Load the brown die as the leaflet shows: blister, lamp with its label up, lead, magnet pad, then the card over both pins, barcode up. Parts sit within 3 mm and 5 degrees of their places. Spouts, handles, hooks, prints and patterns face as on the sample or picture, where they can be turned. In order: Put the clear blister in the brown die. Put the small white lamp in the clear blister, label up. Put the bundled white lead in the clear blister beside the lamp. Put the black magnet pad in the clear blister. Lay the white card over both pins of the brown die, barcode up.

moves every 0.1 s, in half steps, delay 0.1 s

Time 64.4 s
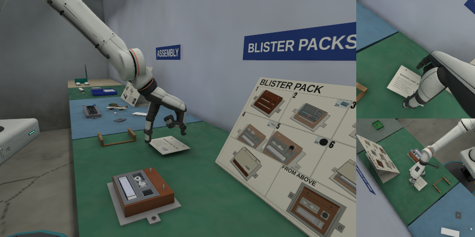C516 R490569439496600508587499550085t521494677i522639678m509562605r486557594l470556584e387440412

hold
hold
hold
R500514500
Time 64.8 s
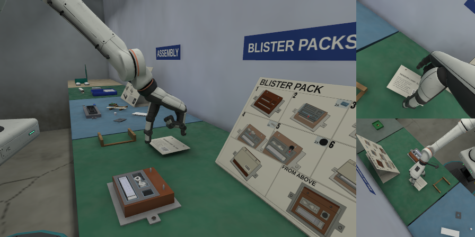C516 R490569439496600508587499550085t521494677i522639678m509562605r486557594l470556584e387440411

R502530499
R502536499
R500526500
R497514499
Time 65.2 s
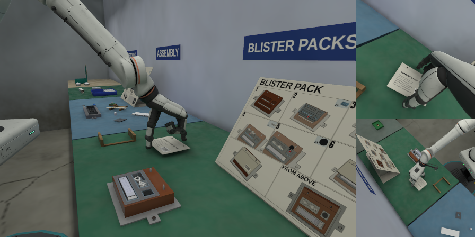C516 R491576439496600508587499550085t521494677i522639678m509562605r486557594l470556584e391443412

hold
hold
hold
Rt500505500i500494500
hold
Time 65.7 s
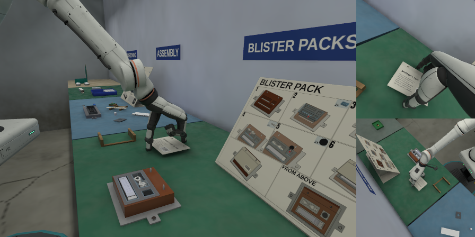C516 R491577439496600508587499550083t521495677i522637678m509562605r486557594l470556584e391443411

Rt500505500i500495500
Rt500504500i500495500
Rt500505500i500495500
Ri500495500
Rt500501500i500498500
Rt500502500m500500498r500500498l500500498
Rm500500496r500501497l500500497
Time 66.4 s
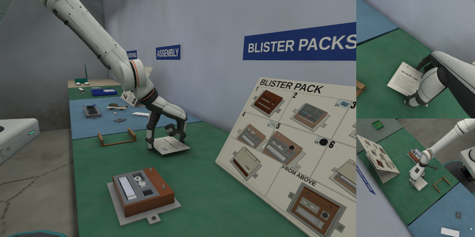C516 R491577439496600508587499550073t522501677i522630678m509562605r486557593l470556584e391443411

Rt500504500i500496500r500501496l500501497
Rm500500497
hold
hold
R497486497
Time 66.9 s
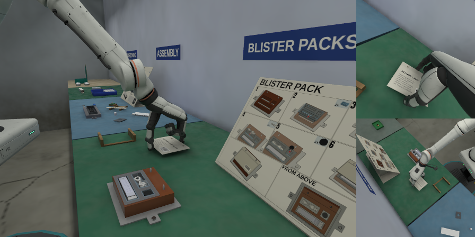C516 R491577439496600508587499550073t522501676i522629678m509562601r486558590l470556581e391443411

R497472490
R494456468
R491452444499500498500
R486454418501502497500
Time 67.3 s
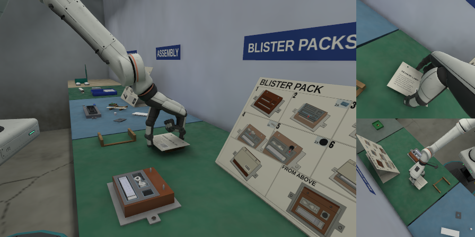C516 R490570434497600508587498550073t522501676i522629678m509562601r486558590l470556581e386439409

R482466405502502499500
R482474399502502499500
R483480396500502500500
R482486392500502500500
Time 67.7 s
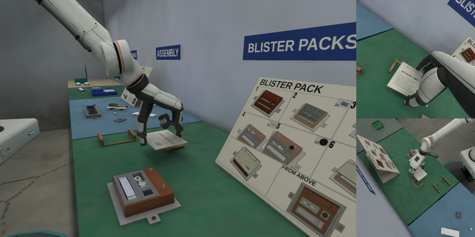C516 R487563415499600509587496549073t522501676i522629678m509562601r486558590l470556581e380437402

R482488392500502500500
R481494395500502500500
R482498397500502500500
R481500395500504500500
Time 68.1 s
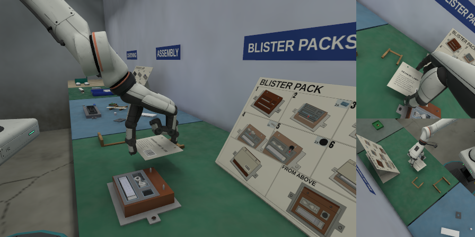C516 R483561392501599510588495547073t522501676i522629678m509562601r486558590l470556581e379437393

R482504397
R483508402
R484514417
R488522443500502500500
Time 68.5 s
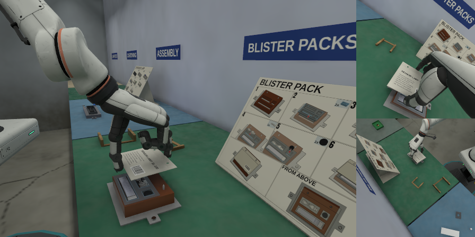C516 R479562370501599511589494546073t522501676i522629678m509562601r486558590l470556581e380440385

R495524470
R497514490
hold
hold
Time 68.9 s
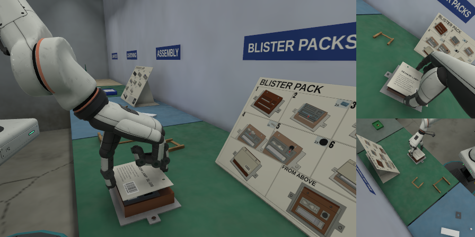C516 R478566364501599511589494545073t522501676i522629678m509562601r486558590l470556581e382442382

R499498503
hold
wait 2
R497498503
hold
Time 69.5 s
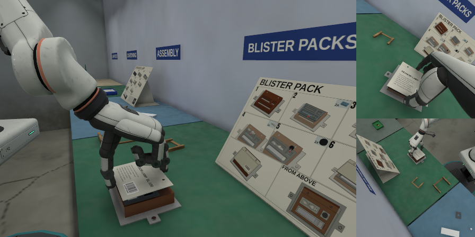C516 R478566364501599511589494545073t522501676i521629678m509562601r486558590l470556581e381442382

hold
hold
R499508503499500498500
R499518503
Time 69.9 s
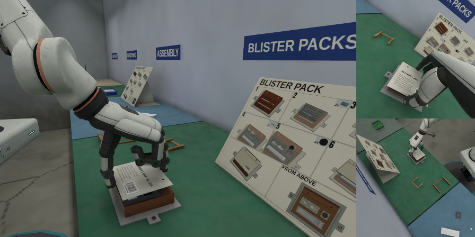C516 R478567364502599511589494545073t522501676i521629678m509562601r486558590l470556581e382442382

R498520501
R500514500
hold
hold
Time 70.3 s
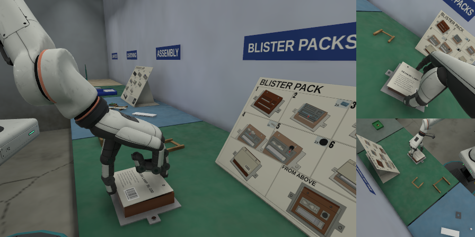C516 R478571365502599511589494545073t522501676i522629678m509562601r486558590l470556581e383444381

hold
hold
Rt499503501i500498501m500500499r500500499l500500499
Rt500501500i500499500m500500499l500500499
Rt500499500i500501500m500500501r500500501l500500501
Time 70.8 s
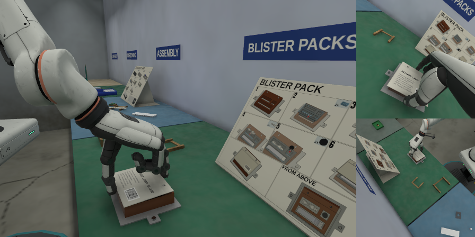C516 R478571365502599510589494545073t521501677i521629678m509562600r486558589l469557580e383444381

Rm500500501r500500501l500500501
Rt500498500i500502500
Rt500497500i500503500
Rt500495500i500507500
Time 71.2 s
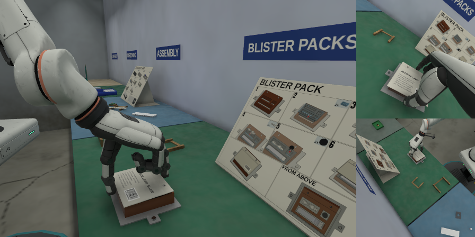C516 R478571365502599510589494545077t521499676i521632678m509562601r486558590l469556581e383444381

Rm500500502r500500502l501500502
Rt500498500m500500504r500500503
hold
Rt500501500r500499502l500499502
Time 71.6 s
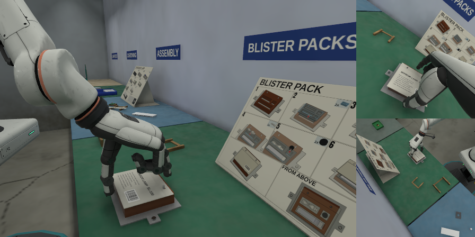C516 R478571365502599510589494545083t521495676i521638678m509562604r486558593l470556583e383444381

hold
Rm500500501
hold
Rl501500500
R498496501
R498486501
R496470499
R488444495
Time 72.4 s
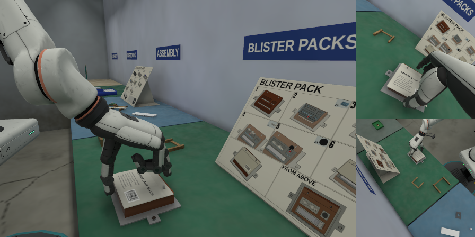C516 R478569365502599511589493545082t521496676i521638678m509562605r486557594l470555585e382442382

R478426490
R468422485
R463428483
R468448485
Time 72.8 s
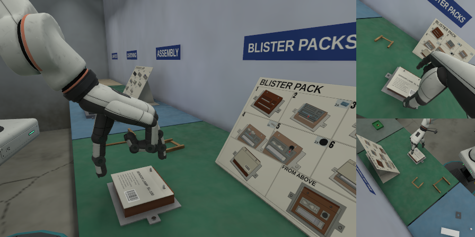C516 R474554362503599510589493545082t521496676i521638678m509562605r486557594l470555585e372436386

R475468489
R487486494
R495494497
hold
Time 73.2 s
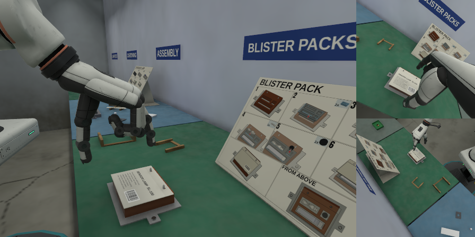C516 R470548360502599510589493545082t521496676i521638678m509562605r486557594l470555585e369435387

hold
hold
hold
hold
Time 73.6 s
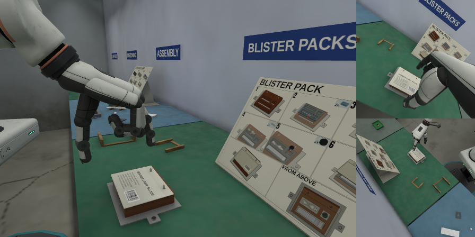C516 R469548360502599510589493545082t521496676i521638678m509562605r486557594l470555585e369435387

hold
hold
hold
hold
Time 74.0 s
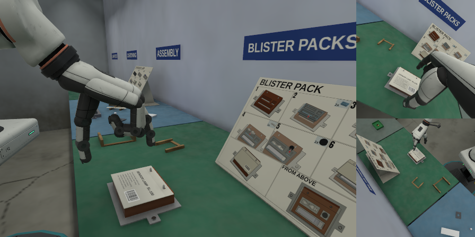C516 R469548360502599510589494545082t521496676i521638678m509562605r486557594l470555585e369435387

done
